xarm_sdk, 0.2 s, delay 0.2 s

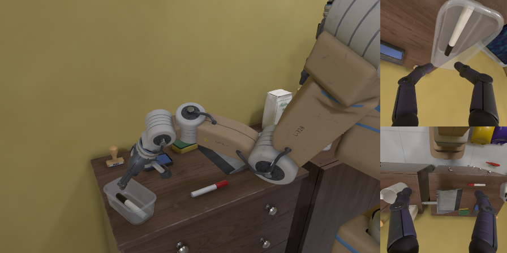R 305 -45 1173, 0 0 -100, 0 100 0, 126, tips 0 -74 146, 0 74 147. L 478 463 891, 49 24 -84, -59 80 -12, 43, tips 0 30 146, 0 -29 147. Camera -125 592 1333, 80 -43 -42, -47 -88 1
right.set_servo_cartesian([305.0, -44.7, 1172.9, -179.8, -0.1, 180.0])
right.set_gripper_position(850)
right.move_thumb(0.0, -74.4, 146.1)
right.move_index(0.0, 73.6, 146.7)
left.set_servo_cartesian([477.8, 463.1, 891.5, -171.9, 32.1, -139.3])
left.set_gripper_position(287)
left.move_thumb(0.0, 30.1, 146.0)
left.move_index(0.0, -29.2, 146.5)

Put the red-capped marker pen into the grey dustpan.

right.set_servo_cartesian([304.9, -44.7, 1172.9, -179.9, -0.1, 180.0])
left.set_servo_cartesian([461.0, 394.4, 902.0, -160.7, 11.6, -123.4])
left.set_gripper_position(296)
left.move_thumb(0.0, 30.6, 146.0)
left.move_index(0.0, -30.2, 146.5)
